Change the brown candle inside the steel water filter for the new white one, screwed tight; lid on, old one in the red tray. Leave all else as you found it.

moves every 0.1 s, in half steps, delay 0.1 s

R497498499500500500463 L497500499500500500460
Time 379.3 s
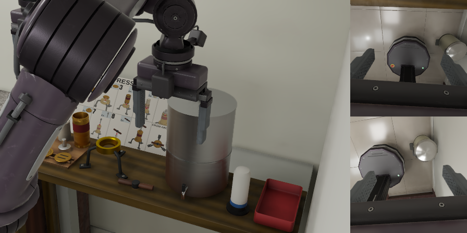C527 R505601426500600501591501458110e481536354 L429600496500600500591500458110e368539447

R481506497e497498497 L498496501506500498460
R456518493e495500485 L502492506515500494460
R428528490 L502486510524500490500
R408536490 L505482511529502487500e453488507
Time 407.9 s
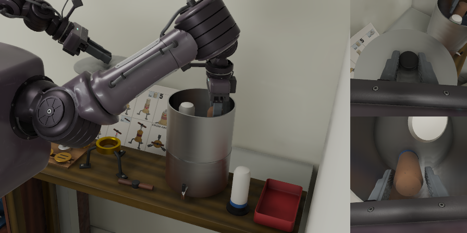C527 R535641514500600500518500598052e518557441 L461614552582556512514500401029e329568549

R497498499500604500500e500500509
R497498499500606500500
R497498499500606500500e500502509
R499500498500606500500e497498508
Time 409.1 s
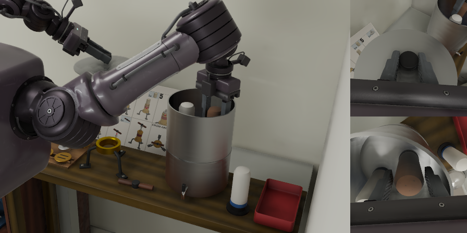C527 R535641514500600500553500415052e520559441 L461614552582556512514500401029e329568548

R499498498500562500500
R497498497500522500500
hold
hold
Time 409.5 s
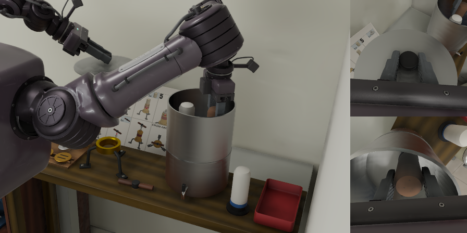C527 R535641514500600500527500404042e521560441 L461614552582556512514500401029e329568548

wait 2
R497498499500456500500
R497498499500410500500
R497498499500394500500
R497498497500394500500
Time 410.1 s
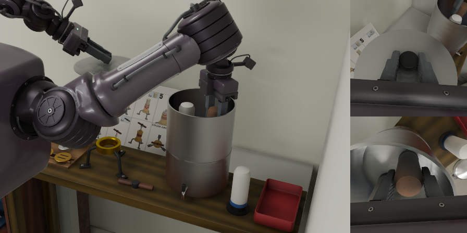C527 R535641514500600500565500424042e519558442 L461614552582556512514500401029e329568548

R497498497500394500500
R497498497500394500500
R497498497500396500500
R497498497500396500500
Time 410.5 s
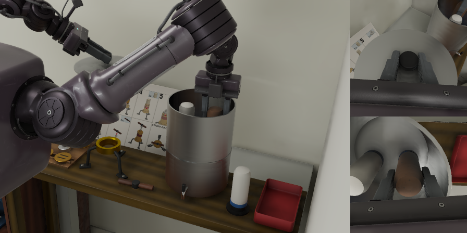C527 R535641514500600500600500494042e516553442 L461614552582556512514500401029e329568548

R497500497500394500500e495494509
R497500497500394500500e500500509
R497500497500394500500e501504508
R497500499498394501500e503508507
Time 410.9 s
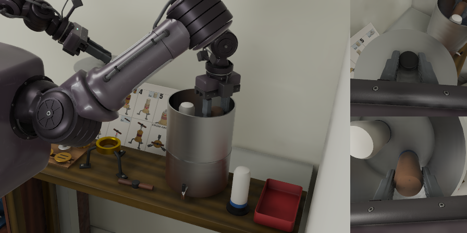C527 R535640514500600500574500568042e515552442 L461614552582556512514500401029e329568548

R497500499498394501500e501504508
R498500496498394501500e500500509
R498500496498394501500e500500509
R499500498498394501500e500502509
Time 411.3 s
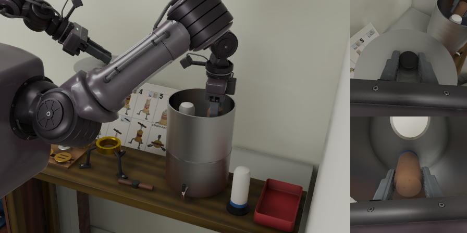C527 R535640514500600501502499600042e515553442 L461614552582556512514500401029e329568548

R499500498498394501500e498500512
R497500499498394501500e498500512
R497500499497394499500e498500510
R497500499497394499500e500502509
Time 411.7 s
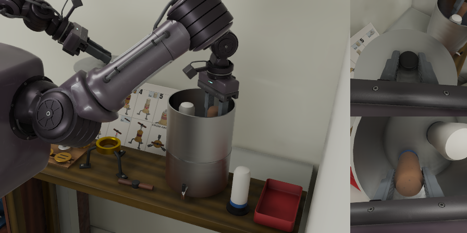C527 R535640514500600501437499578042e516553442 L461613552582556512514500401029e329568548

R499500498497394499500
R499500498499394498500e498498510
R497500499499394498500e501502508
R497500499499394498500e501502508
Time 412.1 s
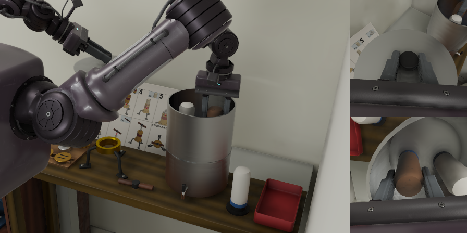C527 R535640514500600500400500498042e515553442 L461614552582556512514500401029e329568549

R497500499499394498500e498500510
R497500499499394498500e500502509
R497502499499394498500e500500509
R497502499499394498500
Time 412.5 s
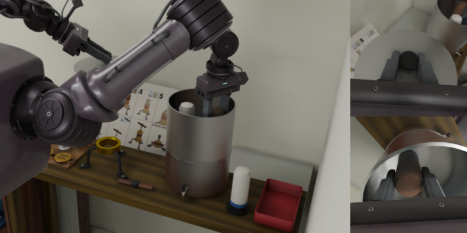C527 R535640514499600500432500427042e515553442 L461614552582556512514500401029e329568549

R497502499499394498500
R497502499499400498500e485486511
R497502499500438500500
R497502499500478500500
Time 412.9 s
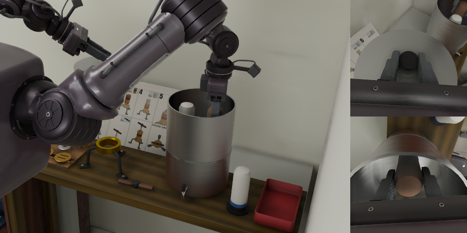C527 R535640514500600500499500400042e512549443 L461614552582556512514500401029e329568549

hold
hold
R499498498
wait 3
R497500499500502500510
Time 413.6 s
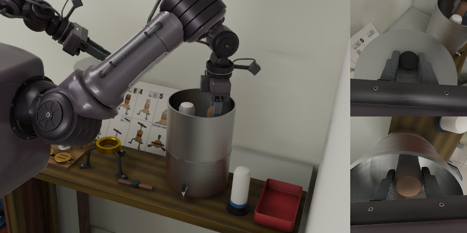C527 R535640514500600500504500400042e512549443 L461614552582556512514500401029e329568548

hold
hold
R497498497500508500500
R497498497499544498500
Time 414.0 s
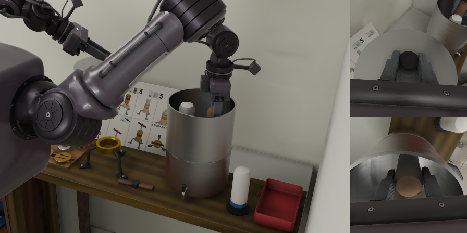C527 R535640514500600500501500400050e512549443 L461614552582556512514500401029e329568548

R497498499501582497500
R499500498502600499500
R499500498500602500500e520524502
R499498498500600500500
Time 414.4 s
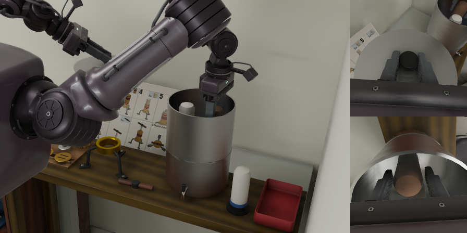C527 R535640514500600500445500417052e514552442 L461614552582556512514500401029e329568549

R497500499500602500500
R497500499500602500500
R497498499502600499500
R498498496501600497500
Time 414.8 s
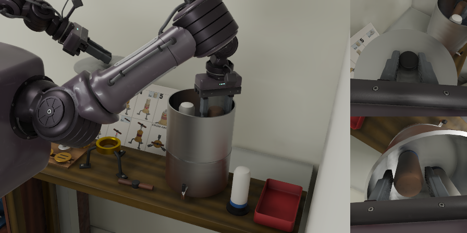C527 R535641514500600500401500488052e518557441 L461614552582556512514500401029e329568549

R498498496500602500500e501504508
R497498499500602500500e496498511
R497498499500600500500
R497500499500600500500e501502506
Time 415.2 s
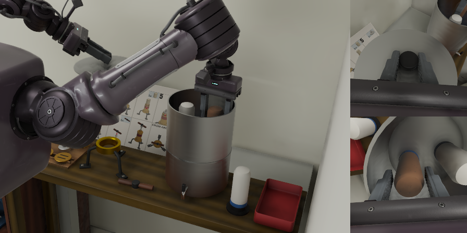C527 R535641514500600500421500561052e519557441 L461614552582556512514500401029e329568548

R497500499500602500500e495494509
R497498499499602498500
R497498499499600498500e499498507
R498500496502600499500
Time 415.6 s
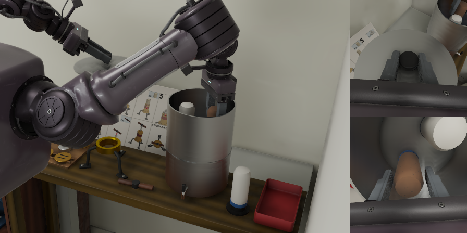C527 R535641514500600500485500599052e519557442 L461614552582556512514500401029e329568549

R497500497502602499500e502504504
R497500499500602500500e497498508
R499498498500594500480
R497498499500558500500
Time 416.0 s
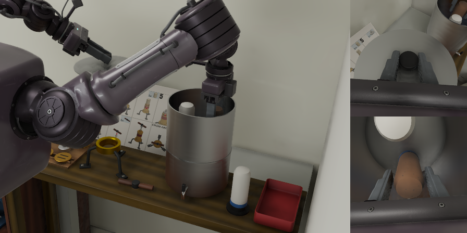C527 R535641514500600500557500582052e519557441 L461614552582556512514500401029e329568549

R497498499500522500500
R499498498
hold
hold
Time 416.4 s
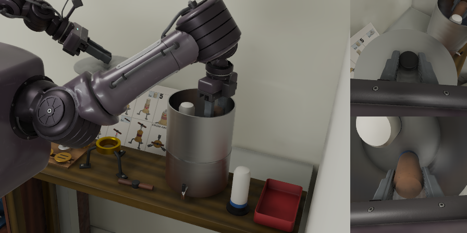C527 R535641514500600500564500576042e519558441 L461614552582556512514500401029e329568549

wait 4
R500500496
hold
hold
hold
R501500497500458500500
R501500497500416500500
R501500497500400500500
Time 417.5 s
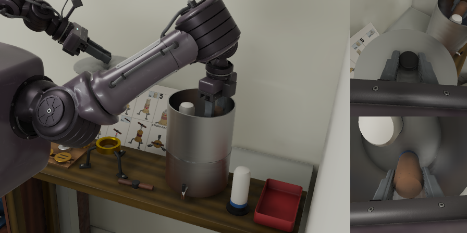C527 R535641514500600500547500588042e518556442 L461614552582556512514500401029e329568549

R501500497500400500500
R501502497500400500500
R501502497500400500500e493494509
R501502497500400500500e499502507
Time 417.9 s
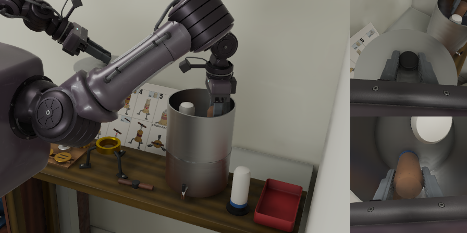C527 R535641514500600500474500597042e516553442 L461614552582556512514500401029e329568549

R501502497500400500500e499500507
R499502498500398500500e501502506
R499502498500398500500e501502506
R499502498500400500500e502504506
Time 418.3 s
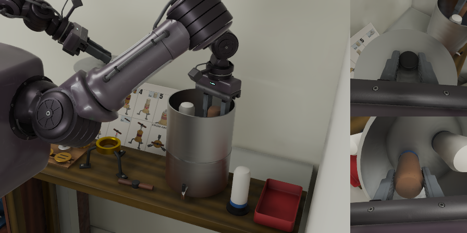C527 R535641514500600500415500552042e515553442 L461614552582556512514500401029e329568549

R499502498500400500500
R499502498500398500500e501500506
R499502498500398500500e501502506
R499502498500400500500e502506506
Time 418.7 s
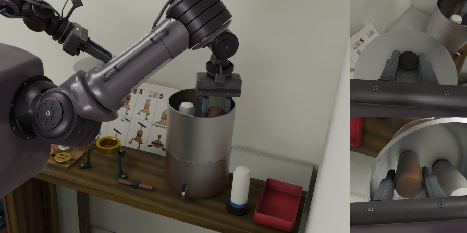C527 R535641514500600500402500480042e515553442 L461614552582556512514500401029e329568549

R499502498499400498500e499502507
R499502498500400500500e503504507
R498502496500400500500
R498502496500400500500e491490510
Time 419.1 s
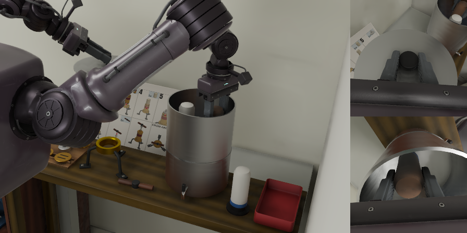C527 R535641514500600500442500418042e515552442 L461613552582556512514500401029e329568549

R497502499499406498500
R497502499499442498500
R498502496
R498502496498496501500
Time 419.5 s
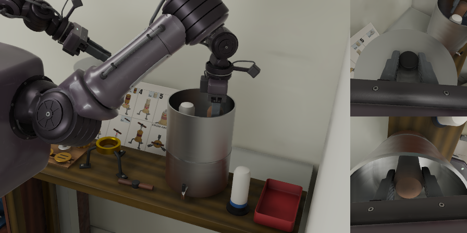C527 R535641514500600500491500400042e513550443 L461614552582556512514500401029e329568549

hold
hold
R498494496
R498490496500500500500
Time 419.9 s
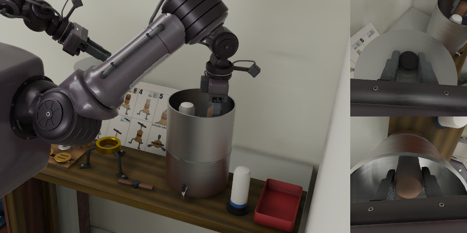C527 R535641514500600500493500400042e513550443 L461614552582556512514500401029e329568549

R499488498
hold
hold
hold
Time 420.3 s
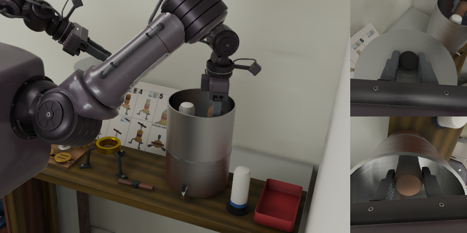C527 R535639514500600500493500400043e513549443 L461614552582556512514500401029e329568548

hold
hold
R497500497
R497500497500500500510
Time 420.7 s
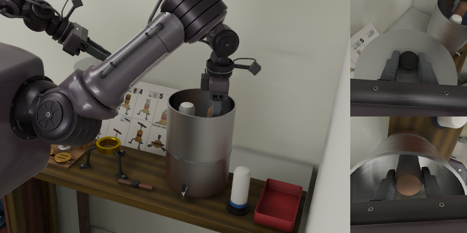C527 R535639514500600500493500400042e513549442 L461614552582556512514500401029e329568549

hold
R499500498500502500500
R499502498
R497502499500520500500
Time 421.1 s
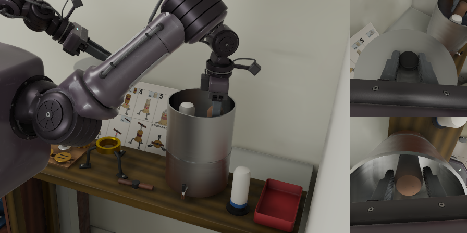C527 R535640514500600500492500400052e513550442 L461614552582556512514500401029e329568549

R497500499500560500500e513516505
R497498499500590500500
R498498496500598500500
R498500496499600498500
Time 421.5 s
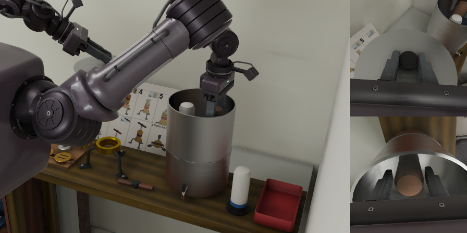C527 R535640514500600500439500421052e516553442 L461614552582556512514500401029e329568549

R497498499500600500500e515522504
R497498499502600499500
R499500498500600500500
R497500499500598500500e501502508
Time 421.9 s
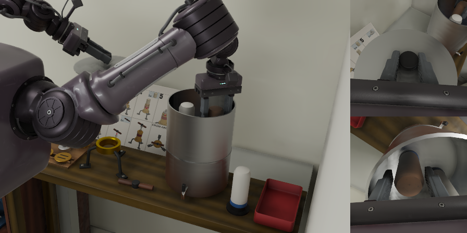C527 R535640514500600500401500485052e519557441 L461614552582556512514500401029e329568548

R497500499499600498500
R497498499499600498500e497498508
R497498497500600500500
R497498499502600499500e498498505
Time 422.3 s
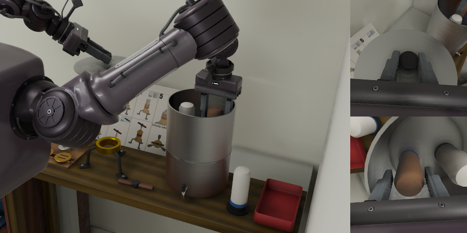C527 R535640514500600500418500557052e519557442 L461614552582556512514500401029e329568548

R499500498502600499500
R497498499500600500500
R498500496500600500500e498498510
R497500499500600500500
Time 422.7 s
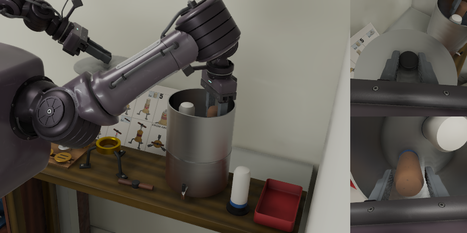C527 R535641514500600500481500598052e519557441 L461614552582556512514500401029e329568548

R497498499500600500500e497498508
R498500496500600500500
R497498499499600498500
R497500499499600498500e497496508
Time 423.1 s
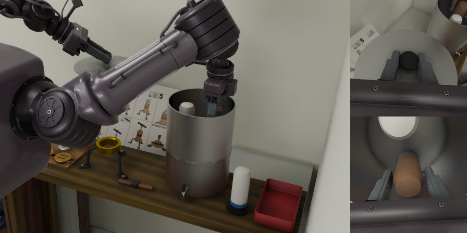C527 R535641514500600500554500584052e519558441 L461614552582556512514500401029e329568548

R497500499500600500500
R497498497500580500479
R498498496500542500500
hold
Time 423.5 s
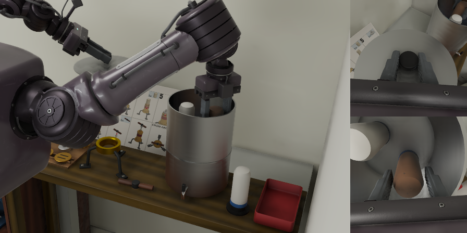C527 R535641514500600500590500543052e519558441 L461614552582556512514500401029e329568549

hold
hold
hold
hold
R497498499500456500500
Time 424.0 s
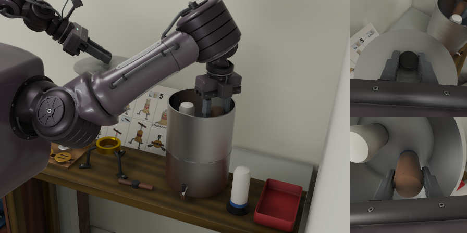C527 R535641514500600500590500543042e519558441 L461614552582556512514500401029e329568549

R497498499500414500500
R497498499500400500500
R497498499500398500500
R497498499500398500500
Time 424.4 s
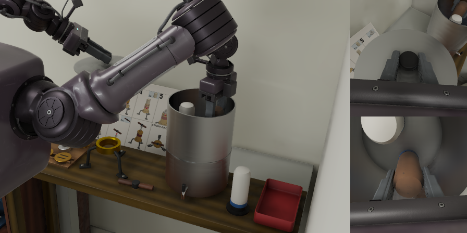C527 R535641514500600500550500587042e517555442 L461614552582556512514500401029e329568549

R499498498500398500500e489488509
R498498496500398500500e498500505
R497498497500396500500
R497498499500396500500e501502508
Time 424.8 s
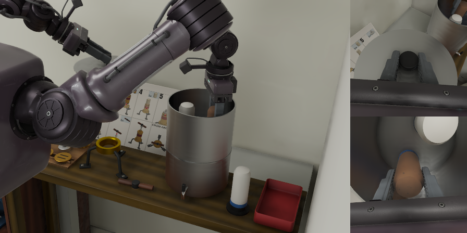C527 R535641514500600500465500594042e515552442 L461614552582556512514500401029e329568548

R497498499498398501500
R498498496498400501500e503504507
R498500496500398500500
R498500496500398500500e502504506
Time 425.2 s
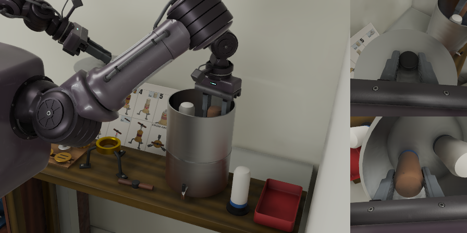C527 R535641514500600500409500542042e515552442 L461614552582556512514500401029e329568549

R498498496498396501500e500504511
R498498496498398501500e500504511
R498498496499398498500e498498510
R498500496499396498500e500500509
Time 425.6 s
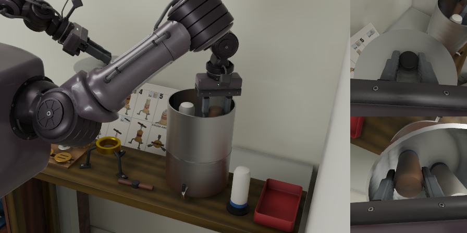C527 R535641514500600500406500466042e516553442 L461614552582556512514500401029e329568548

R498498496498398501500
R498498496498398501500e498500512
R499498498499398498500
R499498498499398498500e490490511
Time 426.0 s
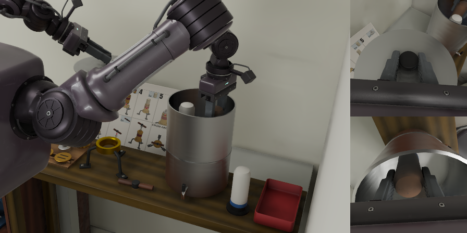C527 R535641514500600500457500410042e515552442 L461614552582556512514500401029e329568549

R498498496499404498500
R501498497499440498500
hold
hold
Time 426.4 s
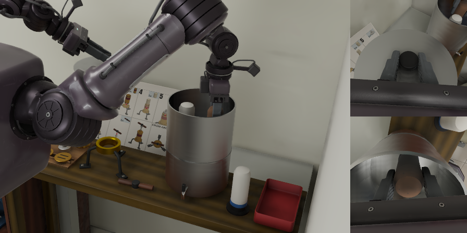C527 R535641514500600500502500400042e513550443 L461614552582556512514500401029e329568548

hold
R499494498
R499492498
R499492498
hold
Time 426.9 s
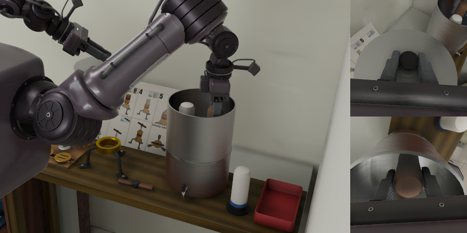C527 R535640514500600500502500400042e513550443 L461614552582556512514500401029e329568548

R499496498500500500500
hold
R497492497500504500500
R497476497500524500500
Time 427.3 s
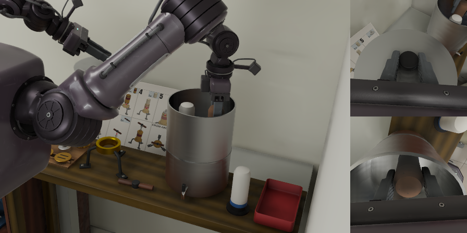C527 R535640514500600500501500400042e513550443 L461614552582556512514500401029e329568548

R497458499500548500500
R497440499502570499500
R497430497502584499500e497494497
R496426495507588501500
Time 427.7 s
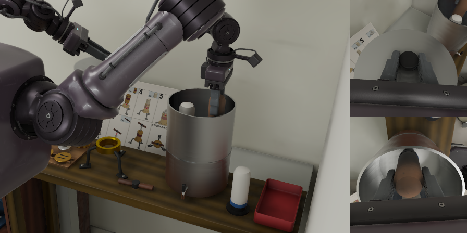C527 R535628514500600501453501412042e511548441 L461614552582556512514500401029e329568548

R497428493512588503500e494492472
R500426489516588506500e485484465
R503426486516588506500e481482462
R518434477518584505500e485486454
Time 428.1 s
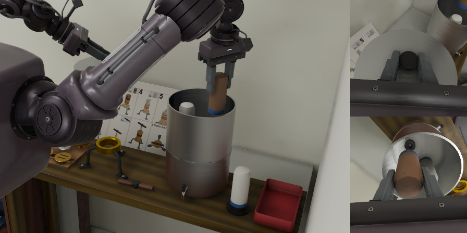C527 R535612512500599511408504461042e509545432 L461614552582556512514500401029e329568548

R540446467519576503500e490496448
R567474454518554497500e496504445
R585502446517532488500e504518444
R587528445515522485500e519538439
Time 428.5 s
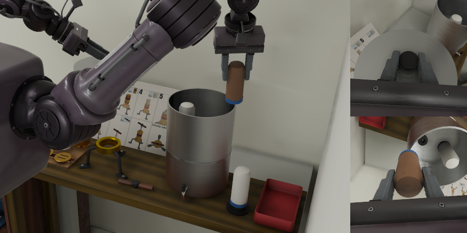C527 R549607503509597524400509503042e508547418 L461614552582556511514500401029e329568549

R581548450516522482500
R564570461516520482500
R546586471517518484500
R535596480518518486500
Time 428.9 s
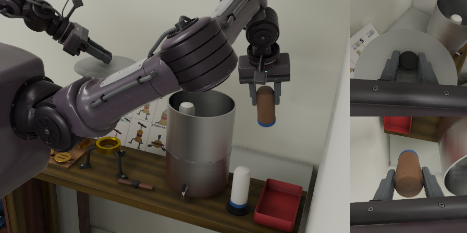C527 R565622494525591533404519521042e515562404 L461614552582556511514500401029e329568549

R530598483516518487500
R526596484516516487500
R524594485518516486500
R526594484519514488500
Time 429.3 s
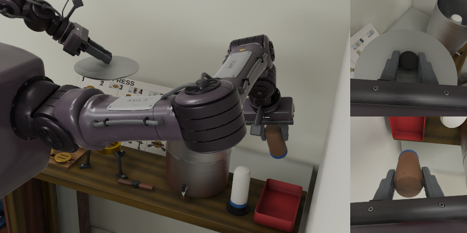C527 R572644491538583541410523536042e518578394 L461614552582556511514500401029e329568549

R527592482519514488500
R523578482516514491500
R516558487512510493500
R509530492507504495500
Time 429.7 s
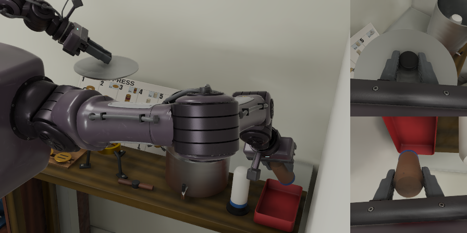C527 R577662489547575546415524547042e517579393 L461614552582556512514500401029e329568549

hold
hold
hold
hold
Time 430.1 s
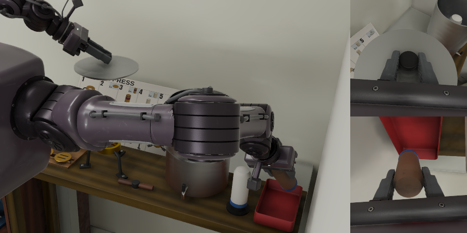C527 R578663488548575546416524548042e517579393 L461614552582556512514500401029e329568549

hold
hold
R496496500
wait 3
R499506498504496505508
